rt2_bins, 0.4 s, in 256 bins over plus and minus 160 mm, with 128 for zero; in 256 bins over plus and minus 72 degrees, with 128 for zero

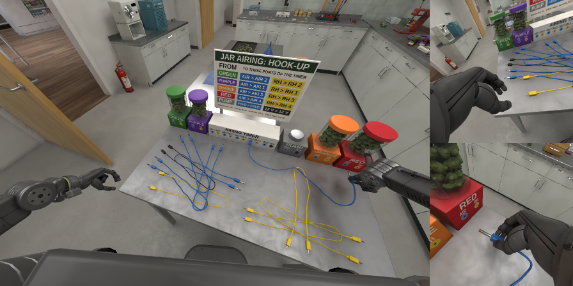R 442 -570 79, 40 13 -91, -18 -96 -21, 8, tips 13 30 104, 19 51 105, 5 50 105, -8 36 47, -18 35 42. L 331 398 141, 4 -37 -93, -100 -9 -1, 21, tips 13 -22 105, 20 -56 106, 5 -56 105, -8 -34 56, -18 -33 50. Base. Head 4 50. Camera 128 5 654, 64 4 -77, 7 -100 0

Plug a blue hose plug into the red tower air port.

0 147 121 114 128 128 127 255 128 128 128 128 128 128 128 128 128 128 128 128 128 128 128 129 128 128 128 128 128 188 128 128 128 128 128 128 128 128 128 128 128 128 128 128 128 128 128 128 128 128
